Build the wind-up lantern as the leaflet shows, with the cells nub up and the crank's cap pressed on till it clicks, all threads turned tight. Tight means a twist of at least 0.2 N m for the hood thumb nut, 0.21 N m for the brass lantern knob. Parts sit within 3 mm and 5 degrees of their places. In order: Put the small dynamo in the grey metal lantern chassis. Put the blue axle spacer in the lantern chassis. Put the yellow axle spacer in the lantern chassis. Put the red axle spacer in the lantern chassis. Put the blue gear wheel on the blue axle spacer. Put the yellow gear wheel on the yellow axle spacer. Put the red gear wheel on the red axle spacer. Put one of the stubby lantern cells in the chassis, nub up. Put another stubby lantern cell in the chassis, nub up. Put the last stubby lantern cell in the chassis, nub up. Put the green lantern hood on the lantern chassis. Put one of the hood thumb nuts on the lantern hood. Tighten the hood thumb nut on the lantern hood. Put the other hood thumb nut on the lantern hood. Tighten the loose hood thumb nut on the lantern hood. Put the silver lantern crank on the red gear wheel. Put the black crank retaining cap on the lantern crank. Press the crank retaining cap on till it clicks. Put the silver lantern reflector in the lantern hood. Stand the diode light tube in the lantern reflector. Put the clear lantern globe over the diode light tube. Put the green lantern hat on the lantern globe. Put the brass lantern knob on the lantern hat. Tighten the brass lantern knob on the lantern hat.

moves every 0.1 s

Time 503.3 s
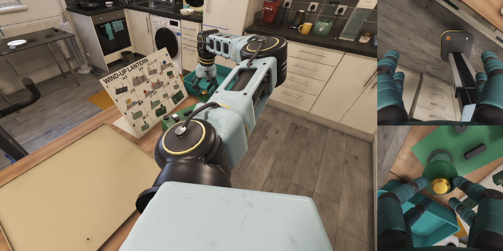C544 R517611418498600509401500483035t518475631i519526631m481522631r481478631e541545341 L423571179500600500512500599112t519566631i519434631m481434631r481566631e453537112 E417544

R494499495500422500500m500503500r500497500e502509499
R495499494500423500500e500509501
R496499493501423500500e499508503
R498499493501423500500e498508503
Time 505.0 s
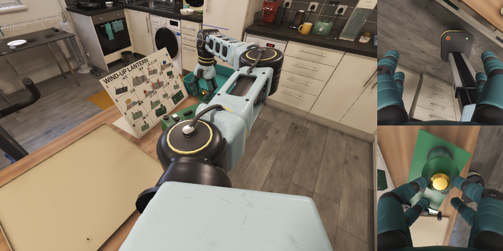C544 R515610411495600493584500446033t518476631i519525631m481525631r481475631e540550342 L423571179500600500512500599112t519566631i519434631m481434631r481566631e453537112 E417544

R498500501500526500500t500509499i500488499m500488500r500511500
R497500504500548500500t500505497i500493497m500497498r500503498
R496500507500566500500t500512494i500482492m500489494r500511494e500499500
R497499509500574500500t500519491i500473486m500481489r500520489e500498500
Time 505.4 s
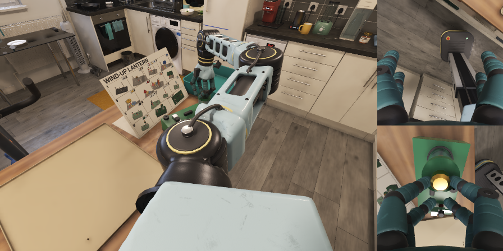C544 R514611412493600495556500417022t518482631i519519632m481512629r481487629e540550342 L423571179500600500512500599112t519566631i519434631m481434631r481566631e453537112 E417544

R498499510500576500500t500520491i500471486m500481490r500519490e500497499
R501498510500577500500t500521491i500470485m500486493r500514493e500496499
R503498509500577500500e500495499
R505498509500577500500e499493499
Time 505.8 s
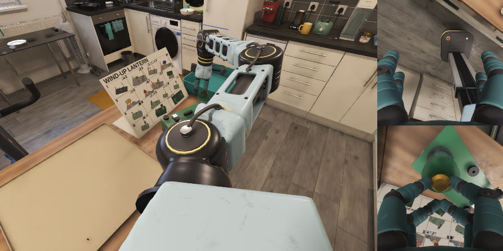C544 R513611416492600502475500403020t518483631i519519631m481505626r481494626e540549342 L423571179500600500512500599112t519566631i519434631m481434631r481566631e453537111 E417544

R507498507500577500500e499493500
R509498506500577500500e499493499
R511498504500577500500e498492500
R512498502500577500500e498492500
